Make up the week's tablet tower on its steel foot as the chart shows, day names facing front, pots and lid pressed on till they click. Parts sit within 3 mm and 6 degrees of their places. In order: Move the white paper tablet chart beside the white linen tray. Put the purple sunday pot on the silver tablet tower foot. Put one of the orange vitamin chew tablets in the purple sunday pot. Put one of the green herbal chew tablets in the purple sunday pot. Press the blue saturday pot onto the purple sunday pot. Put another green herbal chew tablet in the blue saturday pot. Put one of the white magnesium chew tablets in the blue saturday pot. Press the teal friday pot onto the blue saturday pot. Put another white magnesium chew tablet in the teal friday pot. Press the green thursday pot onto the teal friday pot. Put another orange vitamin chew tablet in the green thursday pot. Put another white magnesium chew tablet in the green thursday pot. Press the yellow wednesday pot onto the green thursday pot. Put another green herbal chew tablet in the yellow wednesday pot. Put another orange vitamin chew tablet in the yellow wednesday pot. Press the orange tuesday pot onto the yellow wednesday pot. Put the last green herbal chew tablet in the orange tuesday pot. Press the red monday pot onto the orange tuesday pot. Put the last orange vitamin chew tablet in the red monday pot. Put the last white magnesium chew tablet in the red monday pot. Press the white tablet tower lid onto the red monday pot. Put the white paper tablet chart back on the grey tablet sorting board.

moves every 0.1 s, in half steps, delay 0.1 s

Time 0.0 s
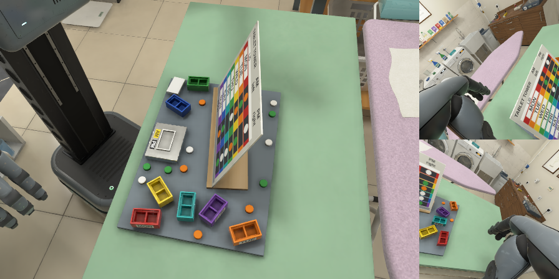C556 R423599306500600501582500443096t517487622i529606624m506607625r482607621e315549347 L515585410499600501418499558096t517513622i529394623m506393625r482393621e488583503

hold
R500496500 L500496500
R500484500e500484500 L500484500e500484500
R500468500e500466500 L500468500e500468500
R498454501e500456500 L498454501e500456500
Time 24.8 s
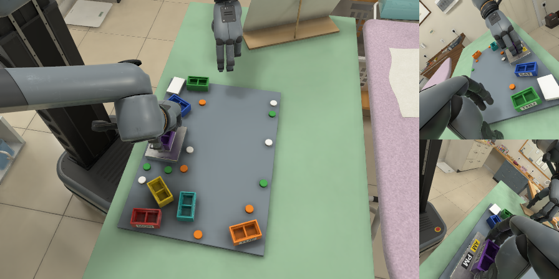C556 R465656363501600499520501598051t517513623i527581624m506581624r486543556e390565317 L501646416500600500489500599049t517486624i527420625m506420624r487460566e479582525

R499506498498500501500e503492501
R499500498
R499496498
hold
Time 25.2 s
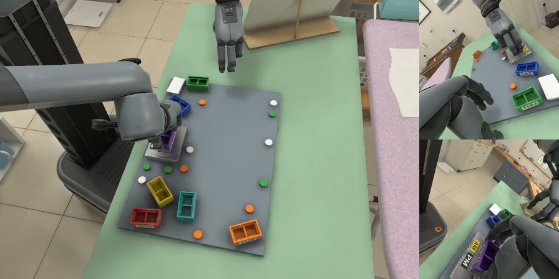C556 R465656363500600498520501598051t517513623i527581624m506581624r486543556e390563317 L501647415500600500489500599049t517486624i527420625m506420624r487460566e479582525

hold
Rt502531493i499485498m500485496
R501500497t501511499i500495500m500495499
Rt500499500i500501500m500501500 L499500498
Rt500499500i500501500m500501500
Rt500498500i500501500m500501500
Rt500498500i500501500m500501500
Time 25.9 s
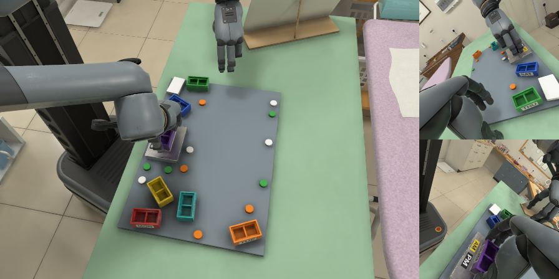C556 R465656363500600499520501598056t517511623i527583624m506583624r486543556e390563317 L501647415500600500489500599049t517486624i527420625m506420624r487460566e479582525

R500492500499502498500t500494500i500505500m500505500r500499502 L500500500
R500482500500504496500t500490500i501511500m500511500r500499505 L501500502
R502472496499514494500t500492500m500510500r500499505
R506466490498528492500t500496500i500504500m500504500r500499505
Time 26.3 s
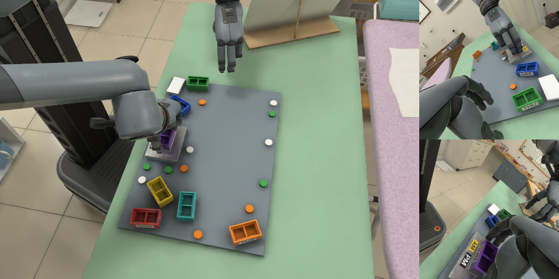C556 R465654363502600498521501598068t517505623i527589625m506589624r487542558e388562317 L501647415500600500489500599049t517486624i527420625m506420624r487460566e479582525

R517462481498542492500i500498500m500498500r500499505
R527462470499552494500t500501500r500499504e472460496
R532472460499558494500r500499503e481458500
R536484455497554495500
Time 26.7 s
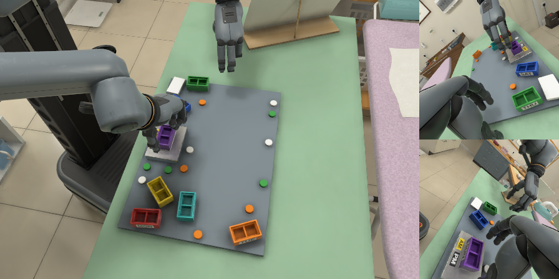C556 R469646358506600495549501587074t517501623i528592625m506592624r487541565e382555315 L501647415500600500489500599049t517486624i527420625m506420624r487460566e479582525

R543504451500538496500
R545522446501520497500
R534536459500508500500
R517538478
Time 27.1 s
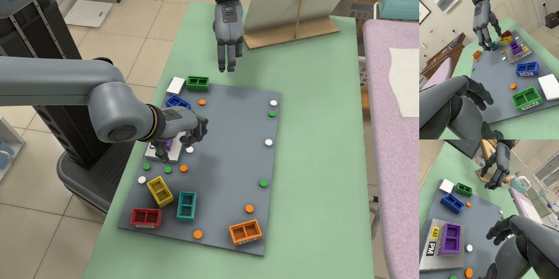C556 R478646348507600493572500570073t517502623i528592625m506592624r487540566e383553316 L501646416500600500489500599049t517486624i527420625m506420624r487460566e479582525

R505524492
hold
hold
hold
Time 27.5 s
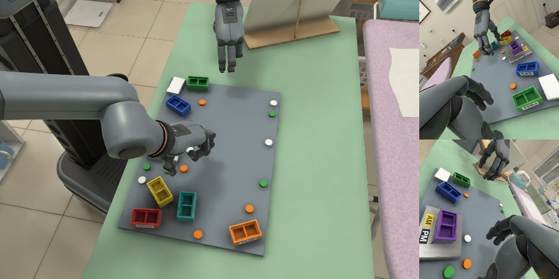C556 R480651345506600493573500569073t517502623i528592625m506592624r487540566e386557316 L501647415500600500489500599049t517486624i527420625m506420624r487460566e479582525

hold
Rt500498500i500502500m500494499
Rt500494501i501506501m500475491
Rt500489500i501511500m500460474
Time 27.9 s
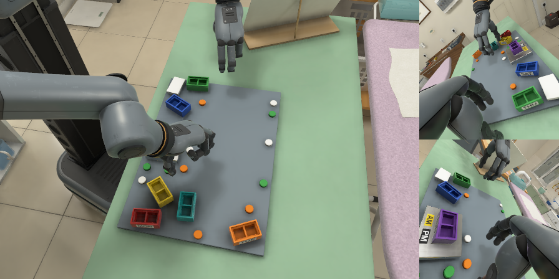C556 R480651345506600493573500569073t517502623i528592625m506590624r487540566e386557316 L501647415500600500489500599049t517486624i527420625m506420624r487460566e479582525

Rt500488498i501510499m500463459
Rm500479466
Ri500502499
Rm500498493
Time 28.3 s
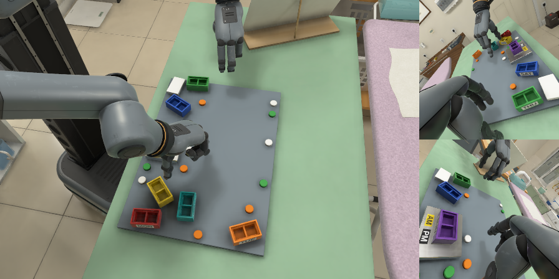C556 R480651345506600493573500569070t517489622i529604624m506546585r487540566e386557316 L501647416500600500489500599049t517486624i527420625m506420624r487460566e479582525

Rm500499494
Rm500500496
hold
hold
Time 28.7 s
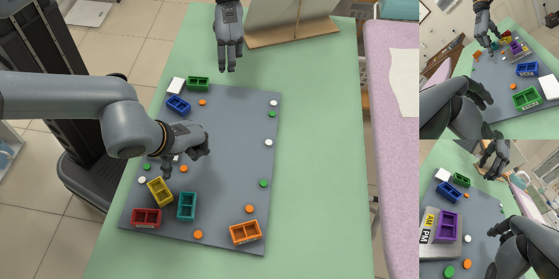C556 R480651345506600493573501569068t516487622i529601625m506544575r487540566e386557316 L501647415500600500489500599049t517486624i527420625m506420624r487460566e479582525

R500510500t500509502i500501500
R500518500t500514502i499495500
R499520503t500516499i499490500e508506502
R501518502502500499500t500512494i499490499e508506502
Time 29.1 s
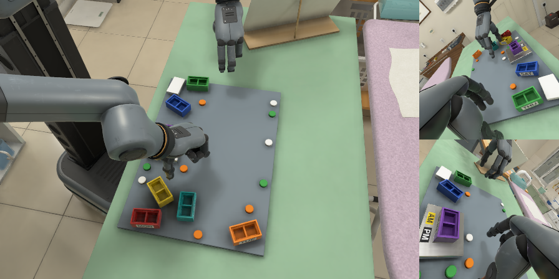C556 R480654345506600493573500569056t517498624i528597626m506544575r487540566e387558316 L501647415500600500489500599049t517486624i527420625m506420624r487460566e479582525

R500510500t500511487i499491493
Rt500511486i499489486
Rt500511490i499489485
R500500500t500511496i499490491
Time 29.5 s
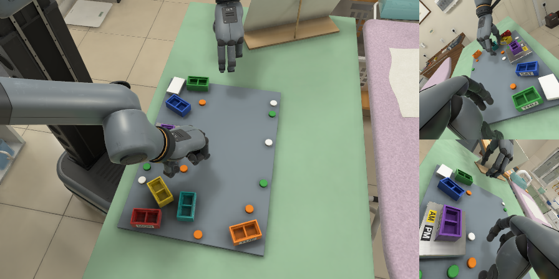C556 R480656345507600493573500569031t517514610i527581615m506544575r487540566e387559316 L501647415500600500489500599049t517486624i527420625m506420624r487460566e479582525

Ri499489497
Ri499495500
Ri500495500
hold
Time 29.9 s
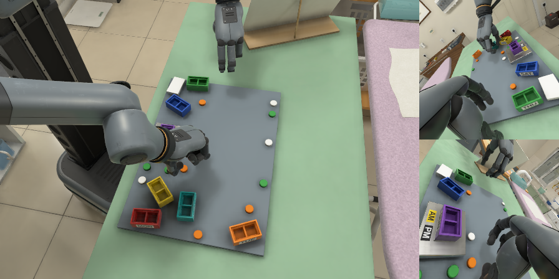C556 R480656345507600493573500569017t517523608i526570609m506544575r487540566e387559317 L501647415500600500489500599049t517486624i527420625m506420624r487460566e479582525

hold
Rt501499499i500498499
R500500500498500501500t501504498i500494497m500500497r500500498
Rt500499500i500499500m500500499r500500501
Rt500503499i500498499m500500499r500500499
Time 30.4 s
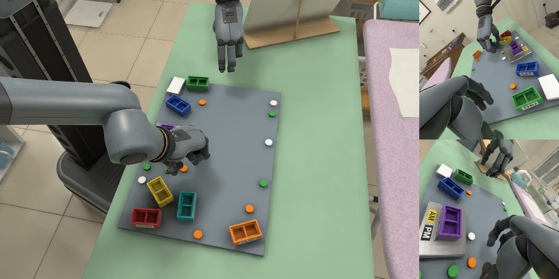C556 R480656345506600493573500569014t518524607i526566608m506544574r487540566e388559317 L501647415500600500489500599049t517486624i527420625m506420624r487460566e479582525

Rt499499501i500504502m500500502r500500501
Rt500500501i500503501
Rt500499501m500500501
hold
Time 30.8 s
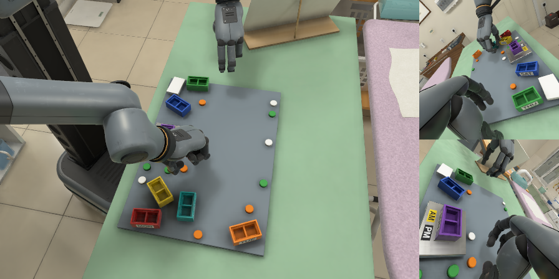C556 R480656345506600493573501569014t517525607i526567609m506544575r487540566e388559317 L501647416500600500489500599049t517486624i527420625m506420624r487460566e479582525

R500502500
R493520500
R485538497
R485544497502500499500
R492540498
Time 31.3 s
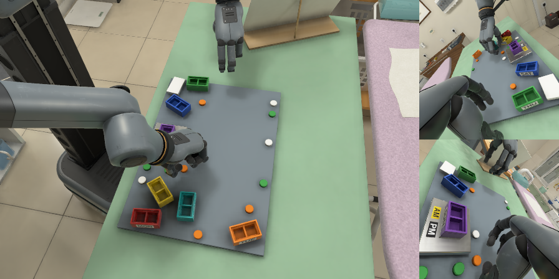C556 R479660345506600493572501569014t517525608i526568609m506544575r487540566e388561317 L501647416500600500489500599049t517486624i527420625m506420624r487460566e479582525

R497530499
R498520501
R500510500
hold
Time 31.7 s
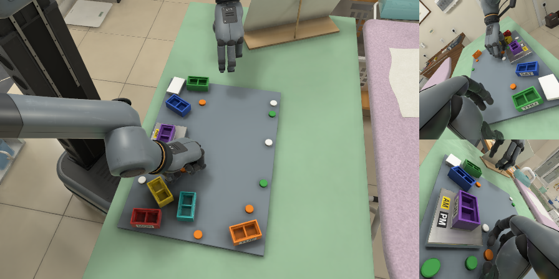C556 R478666345507600494572499569014t517525608i526568608m506544575r487540566e388565317 L501647415500600500489500599049t517486624i527420625m506420624r487460566e479582525

hold
Ri500501501
Rt500503500i500498501
Rt500505500i500496501
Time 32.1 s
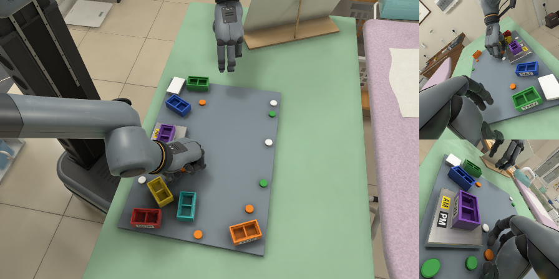C556 R478666345507600494573499569014t517525607i526567608m506544575r487540566e388565317 L501647416500600500489500599049t517486624i527420625m506420624r487460566e479582525

R497504499
Ri500496501
Ri500496500
Rt500501500i500496500
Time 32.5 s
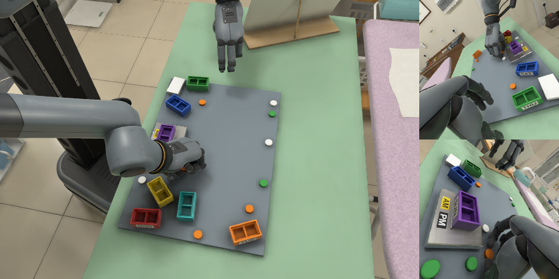C556 R478666345507600494573499569007t517530607i525563608m506544575r487540566e388565317 L501647416500600500489500599049t517486624i527420625m506420624r487460566e479582525

Rt500502500i500496500
R499504498t500499500i500500501
Rt500501499i500499499m500500497r500500498
Rr500500497
R499502498t501503499i500497499m500500497r500500497
